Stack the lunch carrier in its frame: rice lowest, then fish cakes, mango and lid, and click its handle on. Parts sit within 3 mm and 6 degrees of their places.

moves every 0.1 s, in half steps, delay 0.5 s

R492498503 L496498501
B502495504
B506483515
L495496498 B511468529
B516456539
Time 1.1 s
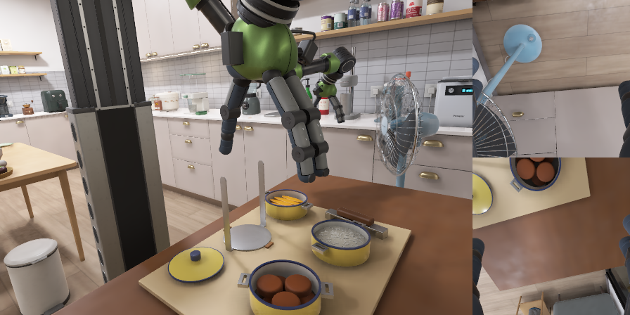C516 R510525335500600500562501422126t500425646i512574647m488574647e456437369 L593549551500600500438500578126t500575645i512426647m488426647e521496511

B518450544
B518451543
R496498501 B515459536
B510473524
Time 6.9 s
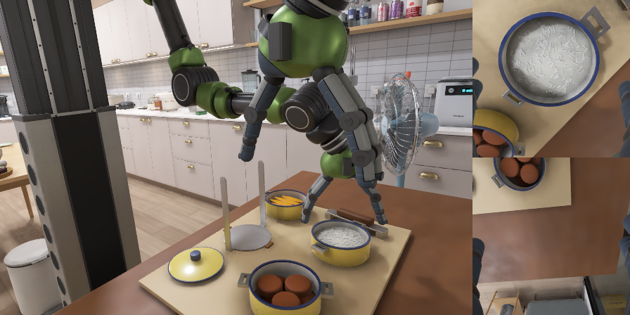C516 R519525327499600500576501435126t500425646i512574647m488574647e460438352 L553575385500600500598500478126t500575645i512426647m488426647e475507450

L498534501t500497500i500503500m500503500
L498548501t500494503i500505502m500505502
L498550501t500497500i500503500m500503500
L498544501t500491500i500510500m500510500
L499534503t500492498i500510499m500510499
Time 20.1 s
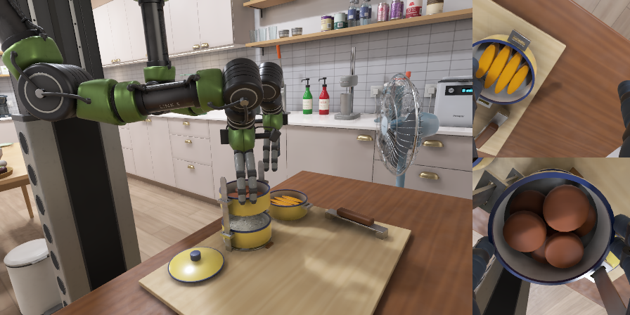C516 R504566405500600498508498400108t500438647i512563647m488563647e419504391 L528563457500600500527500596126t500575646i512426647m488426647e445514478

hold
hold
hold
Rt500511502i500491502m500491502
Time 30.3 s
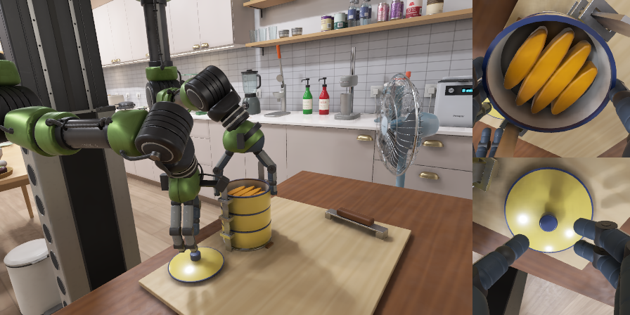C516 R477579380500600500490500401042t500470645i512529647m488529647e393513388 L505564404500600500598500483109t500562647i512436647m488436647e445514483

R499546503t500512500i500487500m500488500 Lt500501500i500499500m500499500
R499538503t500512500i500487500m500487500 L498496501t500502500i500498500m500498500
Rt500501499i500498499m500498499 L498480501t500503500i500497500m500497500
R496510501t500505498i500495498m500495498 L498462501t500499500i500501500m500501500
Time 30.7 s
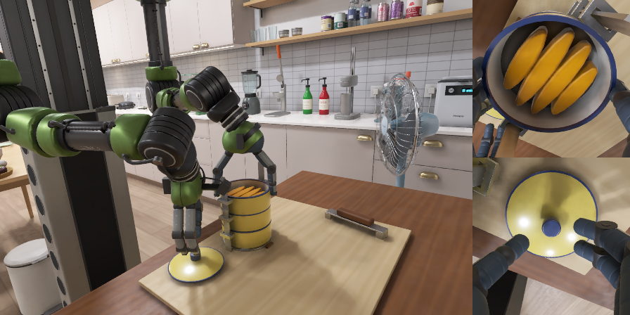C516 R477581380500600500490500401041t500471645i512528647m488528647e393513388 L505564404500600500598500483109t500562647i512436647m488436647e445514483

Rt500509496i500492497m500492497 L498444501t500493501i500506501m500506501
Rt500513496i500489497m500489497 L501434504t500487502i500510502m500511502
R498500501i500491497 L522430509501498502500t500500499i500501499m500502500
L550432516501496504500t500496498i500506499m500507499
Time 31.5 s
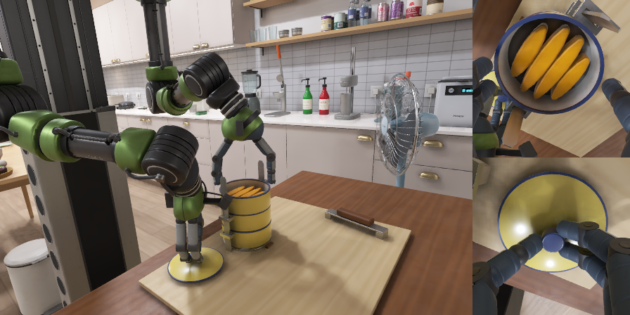C516 R477587380500600500490500401012t500485644i512513646m488514646e394512387 L505554405499600500599501483100t500557647i512440648m488441648e446514482

R489434517 L654496552503486501500t500489500i500512500m500512500
R480408533 L656514554502484499500t500495500i500505500m500505500
R473384550 L652536553501484497500t500497500i500505500m500505500
R469368564 L644552549501482496500t500497500i500502500m500502500
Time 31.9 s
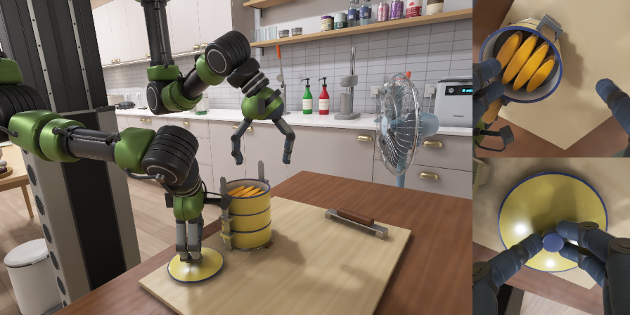C516 R477587380500600500490500401012t500485644i512513646m488514646e394512387 L524545410496600501599504488080t500548646i512451647m488452647e451514474

R476358572 L630566546500482494500t500491499i500506500m500506500
R488356576 L616570540499484492500t500498500i500502500m500502500
R509362573 L596568532499486492500t500502500
R532372569 L574560525499490492500m500499500
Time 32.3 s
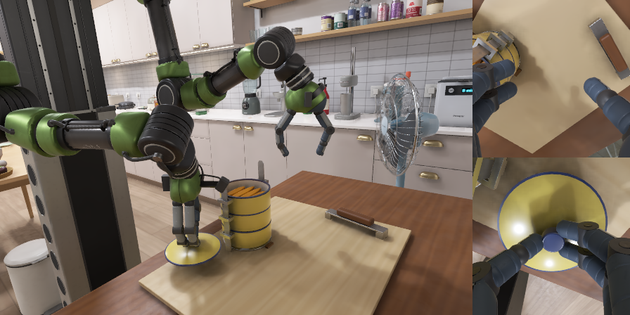C516 R475575384500600499490499401012t500485644i512513646m488514646e389513389 L546547417495600501600505495064t500540646i512459647m488460647e463513466

R561392559 L546542516
R587414548 L522522507499496496500t500501500
R607444535
R620470522 L500500500
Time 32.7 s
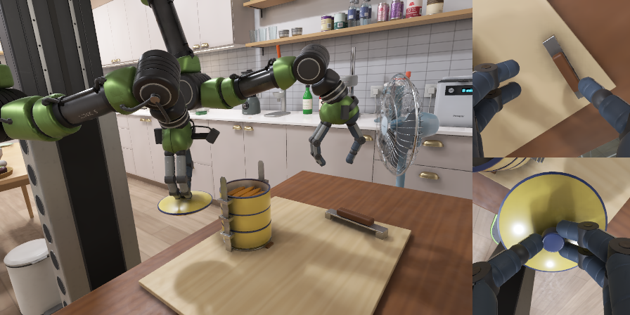C516 R473550397500600499490499401012t500485644i512513646m488514646e387514391 L567559424498600501600502505058t500537645i512462647m488463647e474510463

R617502512
R604528506
R570558501
R536580500
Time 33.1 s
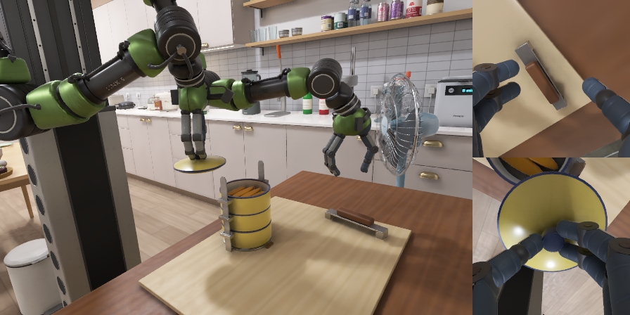C516 R485538404500600499490499401012t500485644i512513646m488514646e402511391 L572563426499600500600501507059t500539645i512462647m488463647e477509463

R510582499
R499572498
R496546499
R497524499
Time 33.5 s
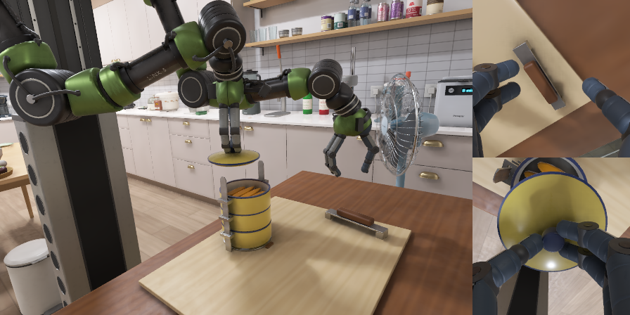C516 R502541405499600499490499401012t500485644i512513646m488514646e417505391 L572563426499600500600501508060t500539645i512462647m488463647e477509463

hold
hold
hold
hold
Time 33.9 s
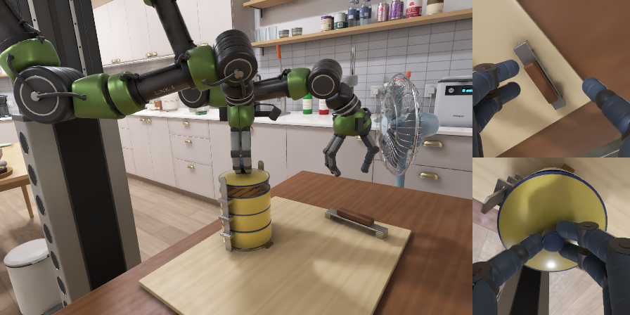C516 R504553405499600500490499401012t500485644i512513646m488514646e417506391 L572563426500600500600500508060t500539645i512462647m488463647e477509463

hold
hold
R496498499
L495498498
hold
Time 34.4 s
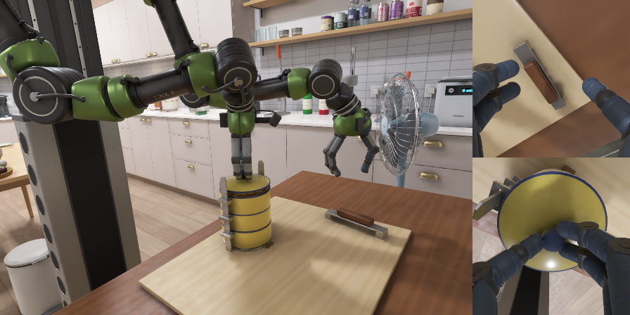C516 R504554405500600500490499401012t500485644i512513646m488514646e416506391 L572563426500600500600500508060t500539645i512462647m488463647e477509463

R496496501
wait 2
R496498499 L498496501
hold
R497500499
R500504500
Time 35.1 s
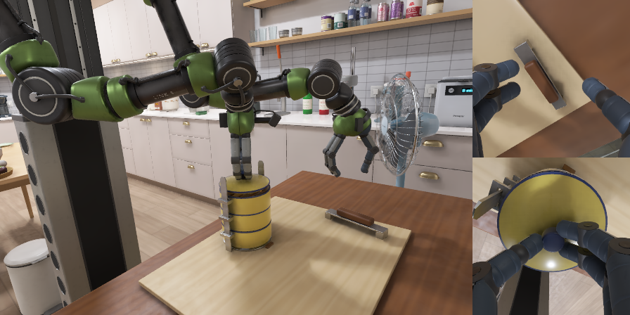C516 R504554405500600500490499401012t500485644i512513646m488514646e416506391 L572563425500600500600501508060t500539645i512462647m488463647e476509463

R500506500498500501500
R500510500
R498510501
R497510499
R497508499
hold
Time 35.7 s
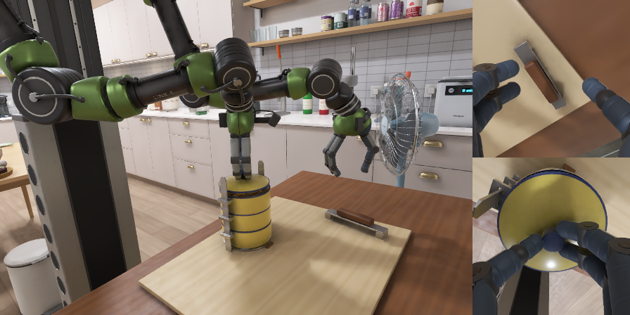C516 R504554405500600499490499401012t500485644i512513646m488514646e416506391 L572563425499600500600501508060t500539645i512462647m488463647e477509463

hold
hold
hold
hold
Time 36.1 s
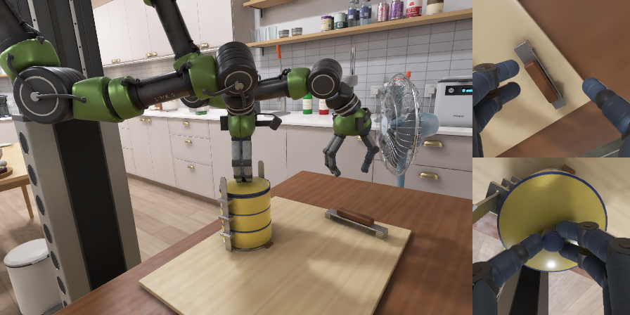C516 R504556405499600499490499401012t500485644i512513646m488514646e417506391 L572563425500600500600501508060t500539645i512462647m488463647e477509463

R496498501t500505499i500496499m500496499 Lt500495500i500505500m500505500
Rt500499500i500499500m500499500
Rt500499500i500502500m500502500 Lt500495500i500505500m500505500
R496494499t500497500i500503500m500503500 Lt500495500i500505500m500505500
R497478499t500497500i500504500m500504500 Lt500499500i500501500m500501500
R496458499t500491500i500510500m500510500 Lt500494499i500505499m500504499
R483442500t500489500i500512500m500512500 Lt500498500i500502500m500502500
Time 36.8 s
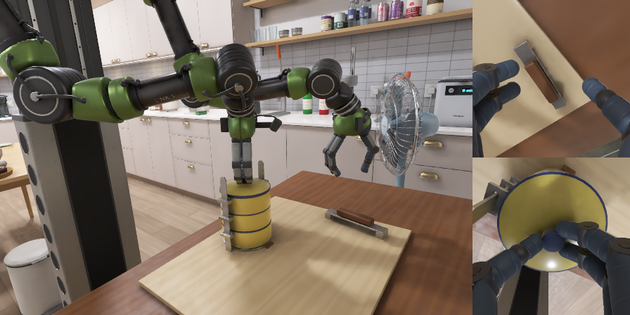C516 R505556405499600499490499401013t500484645i512514646m488514646e417506391 L572563425500600500600501508056t500537645i512464647m488465647e477509463

R463436498 Lt500493499i500505499m500505499
R437442490 Lt500498500i500501500m500501500
R416454476t500498500 L495502498499496498500t500501500
R394474458 L494516483501480497500
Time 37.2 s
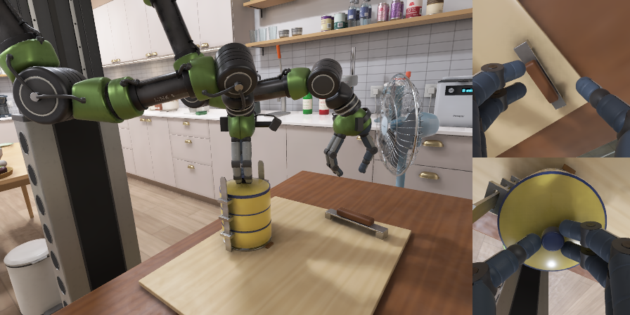C516 R504555405499600499490499401019t500481645i512517646m488517646e417506391 L572563425499600500600501508047t500532646i512468647m488469647e477509463

R381492444i500501500 L493536467502460499500
R377508437502500499500 L493556449502440499500
R380518434 L493568437500426500500
R394522437 L493570437499424498500
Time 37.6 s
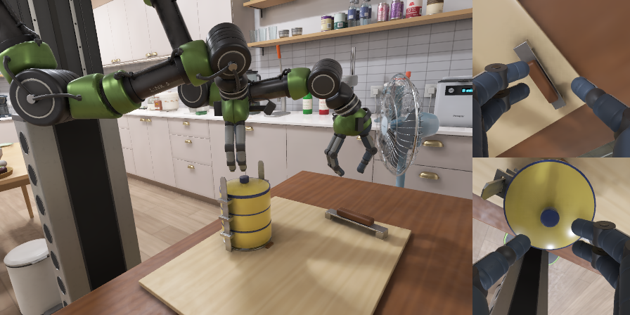C516 R497545404500600499490499401040t500471645i512528646m488528646e411508391 L572563425500600500600500508039t500528645i512472646m488472646e477509463

R411522446t500500501 L493564443499430498500
R439516464 L495542461501452497500
L497522480
hold
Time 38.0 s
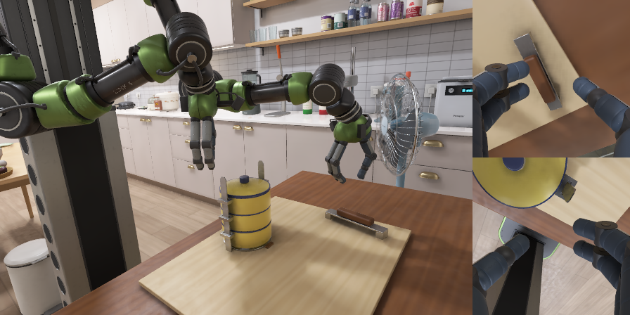C516 R481544396500600499490499401041t500470645i512529646m488529646e394513390 L571569420499600500596501529041t500530645i512472646m488472646e481507457

R494500500500500500500 L498500501500496500500
L498498501
hold
hold
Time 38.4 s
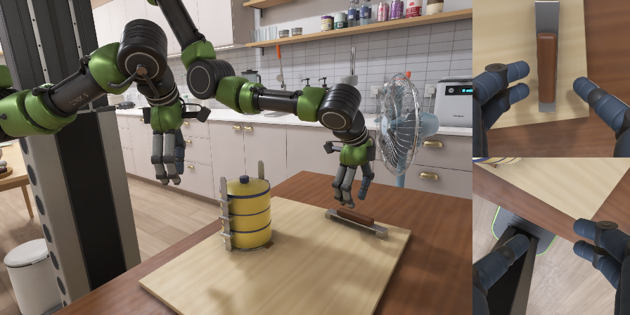C516 R468548388501600500490500401041t500470646i512529646m488529646e384514391 L570579412500600500580500560041t500530645i512472646m488472646e488502449

hold
R498500501
R500500500
hold
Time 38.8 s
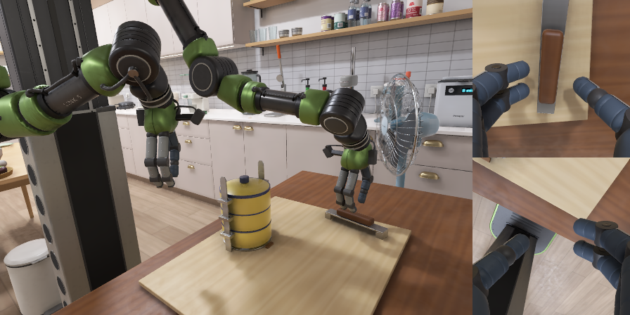C516 R467548388500600500490500401041t500470646i512529646m488529646e384514391 L570579411500600501578500563041t500530645i512472646m488472646e488501449

hold
R498500501
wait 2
Rt500491500i500508500m500509500 L498520501t500496500i500504500m500504500
Rt500483500i500517500m500517500 L497538499t500492500i500508500m500508500
Rt500476500i500524500m500524500 L497544499t500489500i500511500m500511500
Rt500474500i500527500m500527500 L497536499t500489500i500511500m500511500
Rt500475499i500523500m500523500 L497522499t500499500i500501500m500501500
Ri500517499m500517499 L498510501t500496498i500503499m500503499
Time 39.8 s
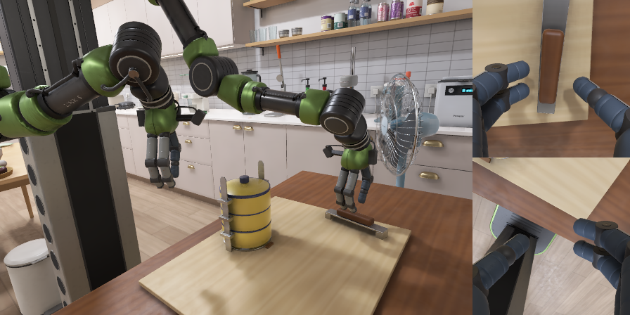C516 R467548388500600500490500401042t500470646i512529646m488529646e384514391 L570579411500600501578500562041t500530645i512472646m488472646e488501448

Lt500492496i500506497m500506497
Ri500504500m500504500 Lt500487496i500510497m500510497
hold
L498496501t500490497
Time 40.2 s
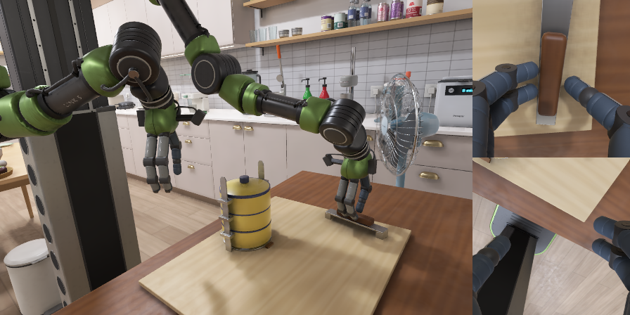C516 R467548388500600500490500401096t500443646i512556647m488556647e384514391 L570586411500600501578500562020t500519645i512482646m488482646e491499447

L498482501
L494464500500502500500
L476440498500512500500
L450422496500526500500
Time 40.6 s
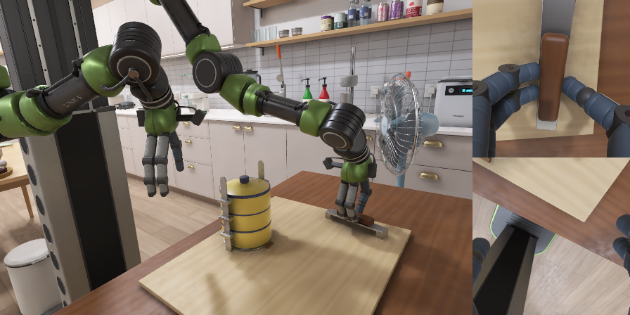C516 R467548388500600500490500401120t500431645i512568646m488568646e384514391 L570587411500600501578500562018t500517644i512483646m488483646e491499446

L420406494500544500500
L396396492500558500500
L377392488500572500500
L366390487500582500500
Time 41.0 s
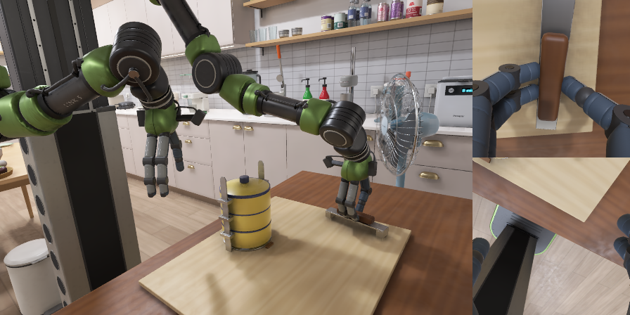C516 R467548387500600500490500401121t500431645i512568647m488568647e384514391 L570583411500600501579500561018t500517644i512483646m488483646e488501448

L360392487500590500500
L356394487500592500500
L352400488501594502500
L349404487501592502500
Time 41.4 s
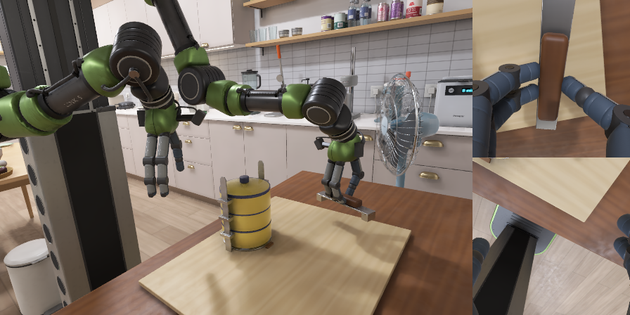C516 R467548388500600500490500401121t500431645i512568647m488568647e384514391 L558570410500600500591500542018t500517644i512483646m488483646e472509457

L354416487501586502500
L364428488498578501500
L382448490499568503500
L404470491499554503500
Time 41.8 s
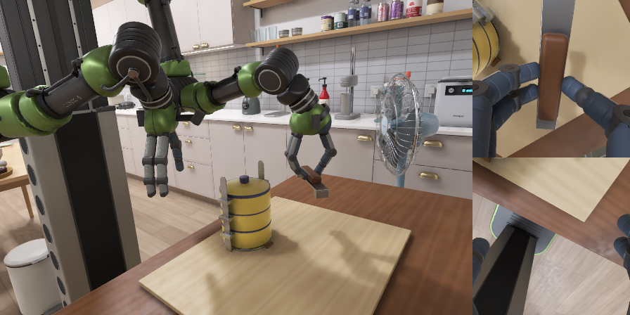C516 R467548388500600500490500401121t500431645i512568647m488568647e384514391 L537553408501600500600499496018t500517644i512483646m488483646e456514469

L436500493501536502500
L465524495
L485528499
hold
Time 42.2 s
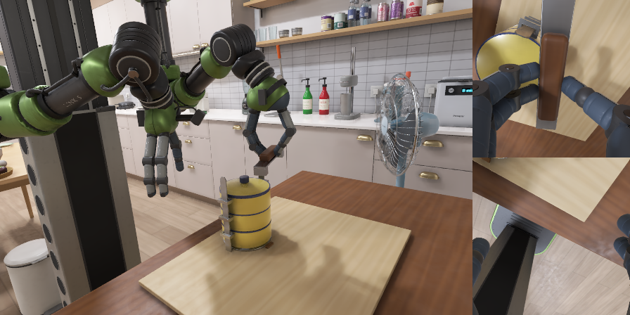C516 R467548388500600500490500401121t500431645i512568647m488568647e384514391 L514540406501600500588499452018t500517644i512483646m488483646e447514479

hold
L498502501498500501500
hold
hold
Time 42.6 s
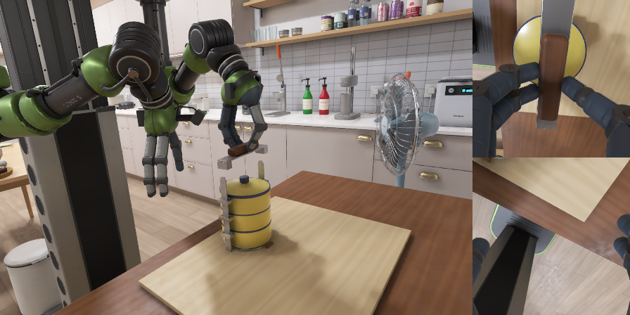C516 R467548387500600500490500401121t500431645i512568647m488568647e384514391 L504541405500600501576500435018t500517644i512483646m488483646e445514483

L499504503501500502500
L501508504501502504500
L501510502
L498510501
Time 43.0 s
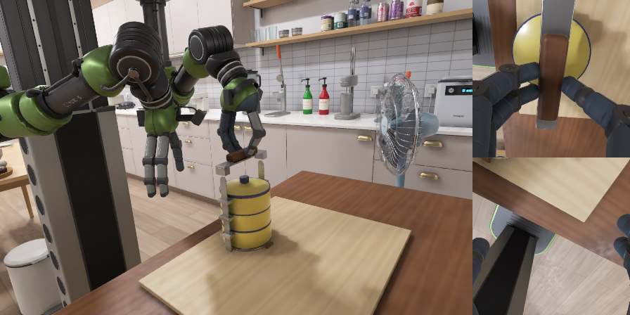C516 R467548387500600500490500401121t500431645i512568647m488568647e384514391 L504542405500600500576500435018t500517644i512483646m488483646e444514483

L496508499
L493504498
L495502498
L495502498
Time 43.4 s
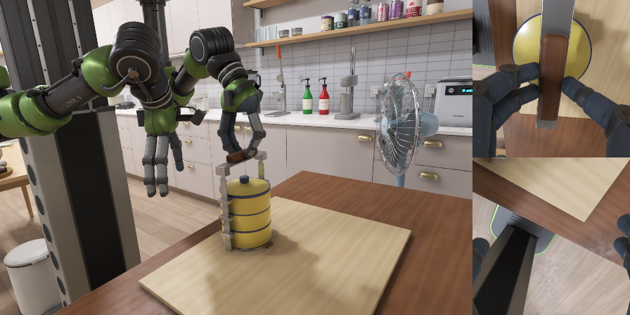C516 R467548387500600500490500401121t500431645i512568647m488568647e384514391 L504543405498600500576501435018t500517644i512483646m488483646e444514483

hold
hold
hold
Lt500483492i500515494m500516494
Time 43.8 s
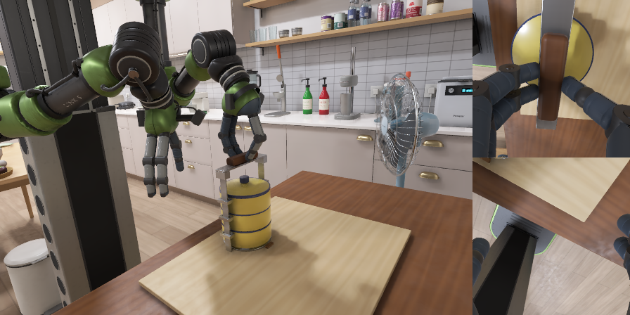C516 R467548387500600500490500401121t500431645i512568647m488568647e384514391 L504544405498600501576502435018t500517644i512483646m488483646e444514483

L498502501t500473485i500523489m500524489
L499506503t500472485i500524489
L499510503i500525489m500525489
L499514503
L498514501
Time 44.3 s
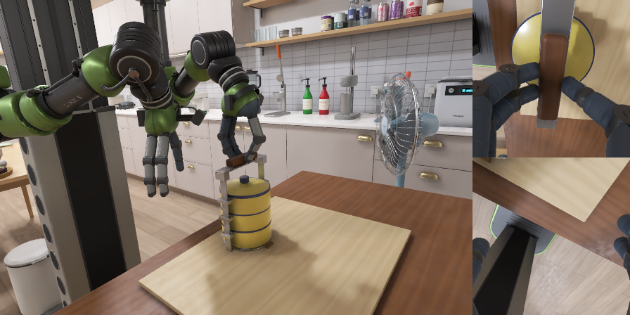C516 R467548388500600500490500401121t500431645i512568647m488568647e384514391 L504544404498600501576502435017t500517644i512483646m488483646e444514483

L498514501
L498514501
L498516501
L498522501
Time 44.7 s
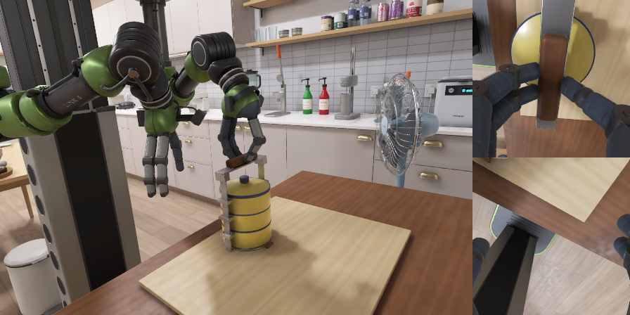C516 R467548387500600500490500401121t500431645i512568647m488568647e384514391 L504546405498600500576502435016t500516643i512483646m488483646e444514484

L498526501
L498528501t500472485i500523490m500524490
L496532501500500500500
L496538501
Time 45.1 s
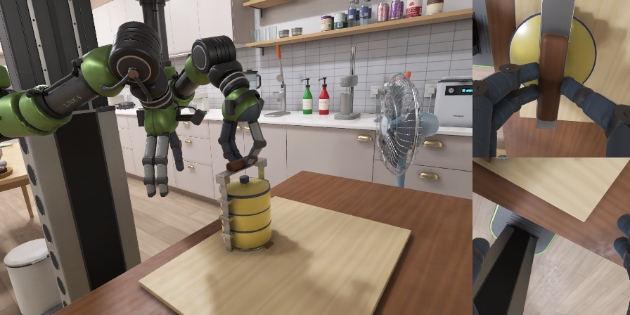C516 R467548388500600500490500401121t500431645i512568647m488568647e384514391 L504547405498600500576502435016t500516643i512483645m488483646e444514484

L502500499
L498498501
hold
hold
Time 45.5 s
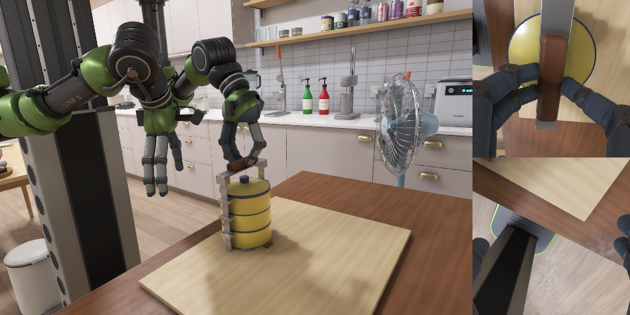C516 R467548388501600500490500401121t500431645i512568647m488568647e384514391 L504548404499600500576501435015t500515643i512483645m488483645e444514484

hold
hold
L497498503
R498500501 L497494503
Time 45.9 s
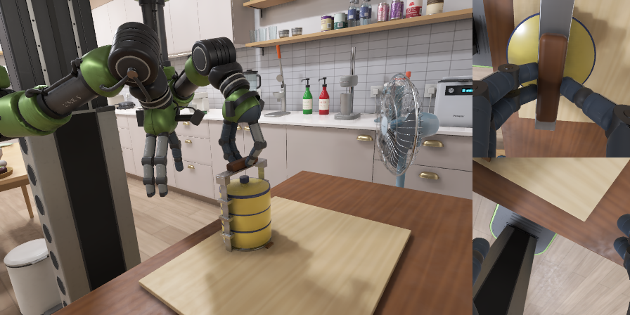C516 R467548387500600500490500401121t500431645i512568647m488568647e384514391 L504547404498600500576502435016t500515643i512482645m488482646e444514484

hold
hold
hold
L496494501t500479490i500519493m500519492
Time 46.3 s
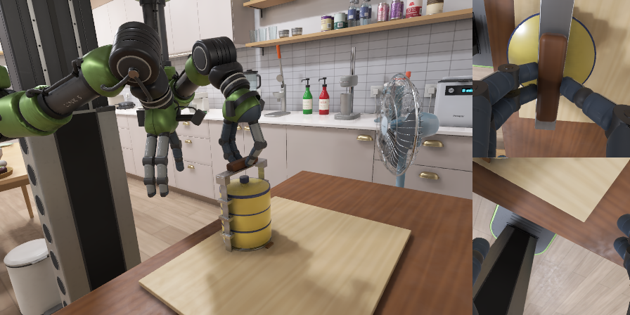C516 R467548388500600500490500401121t500431645i512568647m488568647e384514391 L504547404498600500576502435016t500515643i512482646m488482646e444514484

L496492501t500493497i500507498m500507498
Lt500501500i500499500m500499500
L498490501
L498474501t500500499i500498500m500498500
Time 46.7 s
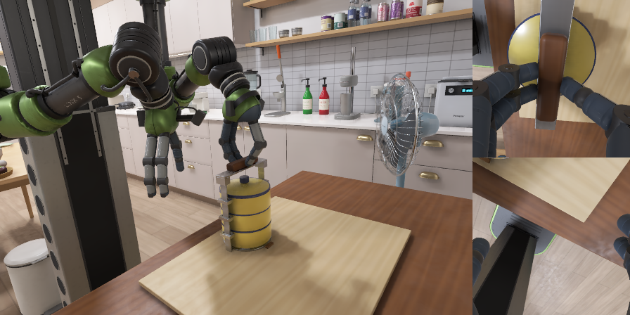C516 R467548387500600500490500401121t500431645i512568647m488568647e384514391 L504547405498600500576502435016t500515643i512483646m488483646e444514484

L499458498t500501500i500498500m500498500
L511446482t500508500i500492500m500491500
L522442459t500518502i500484500m500483500
L536444434t500524502i500478500m500478500
L545446417t500519501m500483500
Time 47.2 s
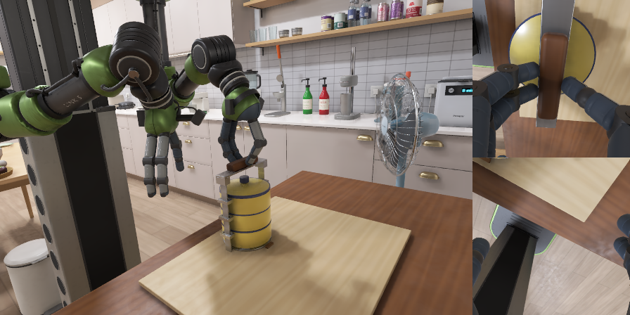C516 R467548388500600500490500401121t500431645i512568647m488568647e384514391 L504545405498600500576501435021t500518643i512481646m488481647e444514484

L553452408i500489500
L554458405t500505500
L550464413
L540472427
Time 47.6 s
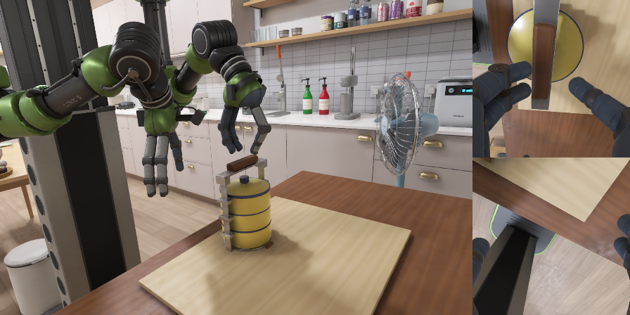C516 R467548388500600500490500401121t500431645i512568647m488568647e384514391 L507537399498600500576501435050t500533645i512467646m488467647e449514476

L525480451
L512490475
hold
hold
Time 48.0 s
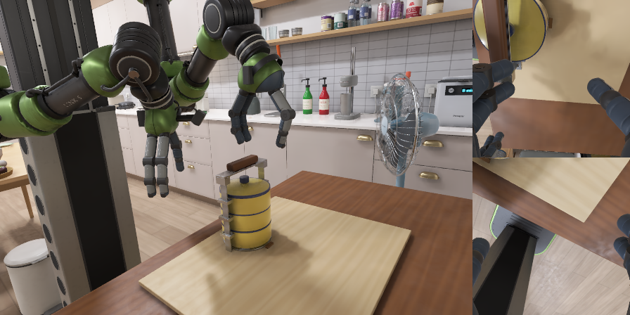C516 R467548387500600500490500401121t500431645i512568647m488568647e384514391 L515530385498600501576502435071t500544645i512457646m488457647e460512460

hold
hold
hold
hold
